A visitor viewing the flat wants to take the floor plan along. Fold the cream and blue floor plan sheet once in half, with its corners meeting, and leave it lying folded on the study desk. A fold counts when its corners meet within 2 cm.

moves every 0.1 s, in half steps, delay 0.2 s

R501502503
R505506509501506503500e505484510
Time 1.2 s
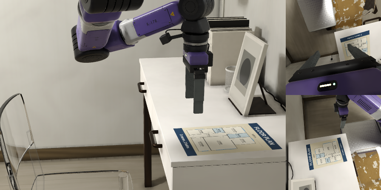C519 R534606548500600500492500600110e462570581

R512512520502516505500e511458528
R519518529506526507500e518432541
R523522535506534507500e525426540
R525524540507536509500e530448529
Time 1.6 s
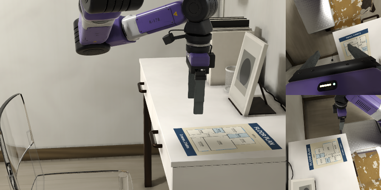C519 R536608551497600503504497600110e464561587

R525524540507536509500e531468519
R526524538507536509500
R527524541507534509500
R527524541508534507500
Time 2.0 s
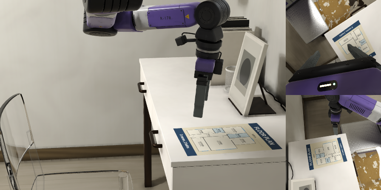C519 R540612558492599509528494596110e470554591

R525526540508536507500e525496503
R526526538507536509500e527500502
R528526539507536509500
R527528541507536509500
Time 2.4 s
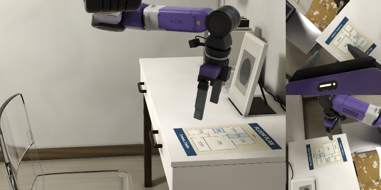C519 R546617567489598517553491584110e476550593

R527528541508536507500
R527528541508534507500
R530528540507534509500e520510497
R530530540507536509500e517518494
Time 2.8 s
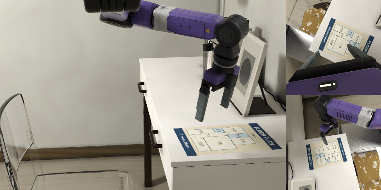C519 R552624576488596527576492564110e485547594

R527532541508536507500e515512495
R529536541508536507500e514508497
R530538540507536509500e512524492
R530538540507534509500e510524491
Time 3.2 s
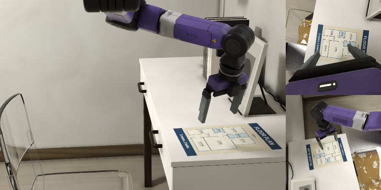C519 R557629583489593534590494544110e488549593

R527540536506530507500
R523538530505524504500e504512495
R517534524503516503500e497528490
R511524515502510501500e494528489
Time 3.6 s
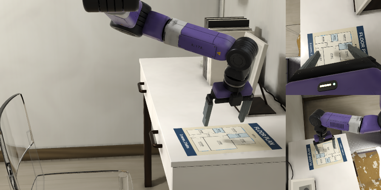C519 R563637591492591541598499520110e491553592

R506512507502504501500
R501504503
hold
hold
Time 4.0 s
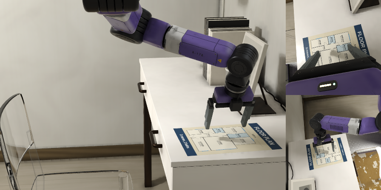C519 R565641594493590542599501514110e491558590

hold
hold
R503506503
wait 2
R503506503
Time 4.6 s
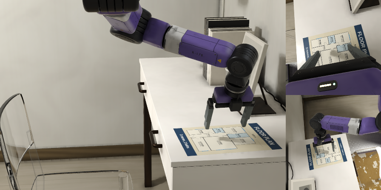C519 R565641594494590542599500514110e491558590

R501522503
R500536504
R500538506
R501534503
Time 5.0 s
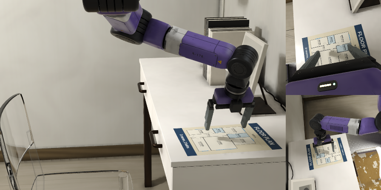C519 R565643594494590542599500514110e492559589

R501526503
R501520503
R501514503
hold
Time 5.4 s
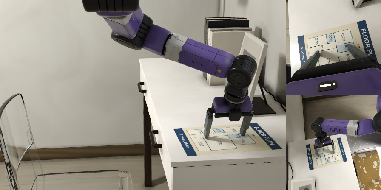C519 R564649594494590542599500514110e492562588

hold
R500512500497500501490
R500510500497500501490
R500510500497500501490
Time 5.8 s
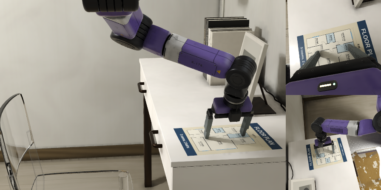C519 R565650595494590542599500514110e492562588

R499510502497500501490
R499510502497500501490
R499510502497500501490
R499510502497500501490
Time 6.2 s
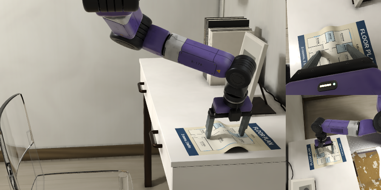C519 R565650594494591541599500514100e491562588

R499510502497500501490
R499510502497500501490
R499510502499500502490
R499510502499500502490
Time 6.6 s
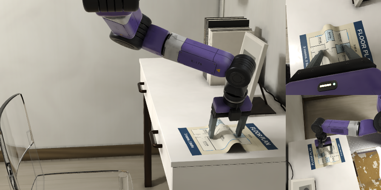C519 R565650595495591541599500514074e491562588

R500510500500500500490
R499510502498500499490
R499510502497500501490
R501510503499500502490
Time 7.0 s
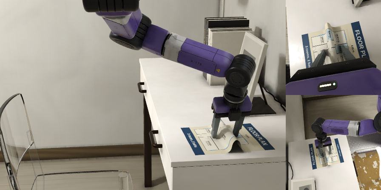C519 R565650594495591541599499514055e491562588

R502510501500500500490
R500510500500500500490
hold
hold
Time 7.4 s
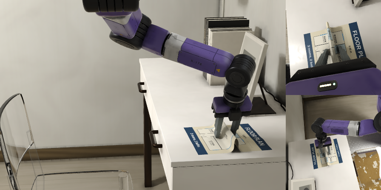C519 R565650595495591541599500514035e491562588

R500510500497500501490
R500504500
R499498502500500500490
R501490503500498500490
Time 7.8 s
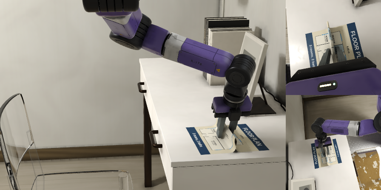C519 R565650594494591540599500514025e491562588

R501484503500498500492
R501482503500500500492
R501484503500500500495
R504486501
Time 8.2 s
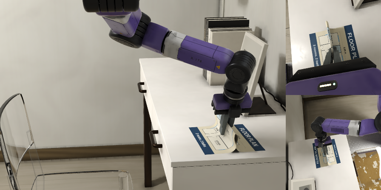C519 R564647594494591540599500514005e491560589

R504484501
R501472503
R501456503
R501440503
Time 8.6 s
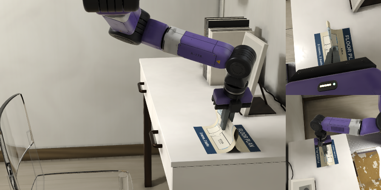C519 R564641594494591541599500514002e490557590

R501432503499500502500
R503432503
R504444501
R502468501
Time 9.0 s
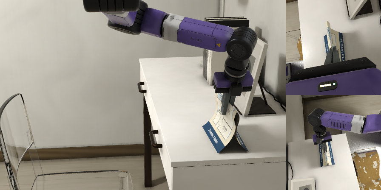C519 R564628594495591540599500514002e489552592

R501492503
hold
hold
hold
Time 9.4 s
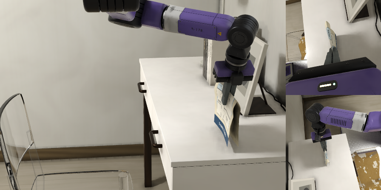C519 R564622594494591540599500514002e489548594

hold
hold
hold
hold
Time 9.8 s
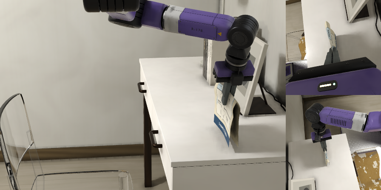C519 R564622594494591540599500514002e489548594

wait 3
R506506502500500489500e472524494
R509508504502500477500e448546486
R511510504504500467500e429546483
R514512503506500464500e427536482
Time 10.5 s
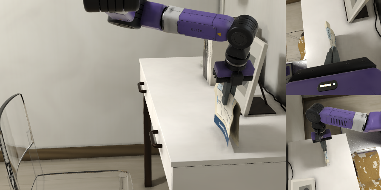C519 R565622594497591540599497514002e487550593

R512512503506500464500e424534479
R511512504506500464500
R511514504505500461500
R507518503505502461500
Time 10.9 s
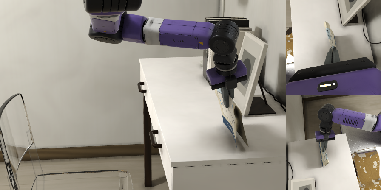C519 R567624595523587544594468514002e469561587

R504528501506502462500
R500538500506500464500
R489550500503500469500
R477562499503500475500
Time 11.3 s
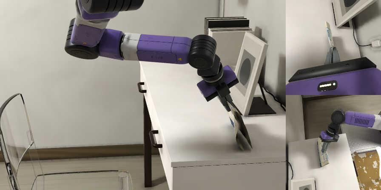C519 R568627595544577547583445512002e456568580

R471562497502500484500
R472554495501500492500
R475542497
R481530499
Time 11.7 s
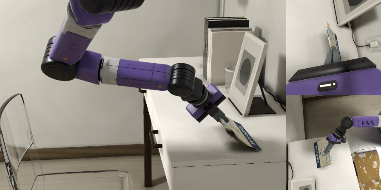C519 R564638594557566549571430510002e442578566

R491518501500500500500
hold
hold
hold
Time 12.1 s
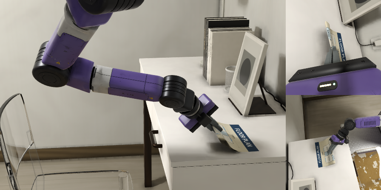C519 R560645594558565549570429510002e438580561

R501504503500500500524
hold
hold
R502502501
hold
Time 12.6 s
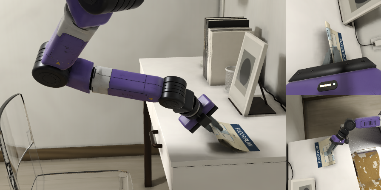C519 R560645594558565549570429510026e438580561

hold
R489504500
R468502498
R446500496499500502500
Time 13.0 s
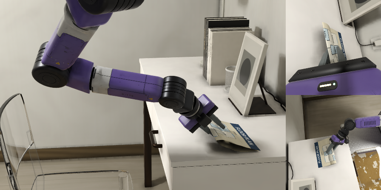C519 R559645594558564549570429510026e438580561

R429500494499500504500
R430498492497504507504
R447494492497512514500
R472494495495520519510
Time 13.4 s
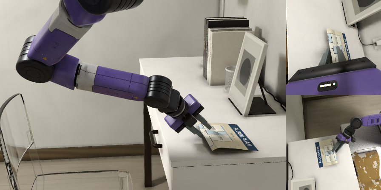C519 R545644592557567548572431510026e426572558

R493494497494526521500
R507492498493530519506
R513490499493530519500e536416568
R513490499494530521506e538428556
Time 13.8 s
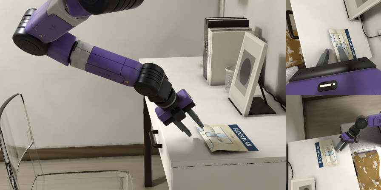C519 R541642590555576535582442498042e429554573

R513492499493530519500e546426552
R515492500493530519506e545432545
R515492500493530519500e534458528
R515490500493530519506e518484514
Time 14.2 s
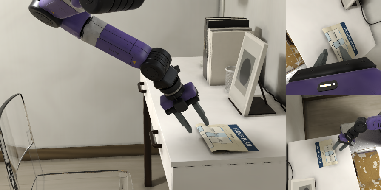C519 R544640590550584522586453483054e436542582

R514490501493530519500e520496510
R513494499504546517525e518496509
R507500498523574511500e505494504
R502502501538594508529e498498499
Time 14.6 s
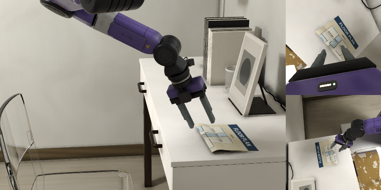C519 R547637589541591507584466458081e445536588

R501502503543600506500e493498497
R502504501539590505500e493498497
R501504503533574504500e493498497
R501502503520550504500e491500496
